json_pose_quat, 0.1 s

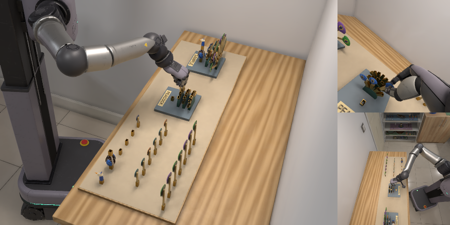R 527 -204 132, 8 21 -97, 92 -39 -1, 0, tips 13 30 104, 14 46 106, 6 38 53, -9 34 50. Base. Camera 447 -1345 1015, 3 74 -67, 100 1 6
{"arm": {"position": [0.527, -0.204, 0.132], "rotation": [0.066, -0.828, -0.549, -0.091], "gripper": 0.000, "thumb": [0.013, 0.030, 0.104], "index": [0.014, 0.046, 0.106], "middle": [0.006, 0.038, 0.053], "ring": [-0.009, 0.034, 0.050]}, "base": [0.000, 0.000, 0.000]}

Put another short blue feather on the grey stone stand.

{"arm": {"position": [0.528, -0.202, 0.124], "thumb": [0.014, 0.042, 0.100], "index": [0.016, 0.035, 0.101], "ring": [-0.009, 0.035, 0.049]}}
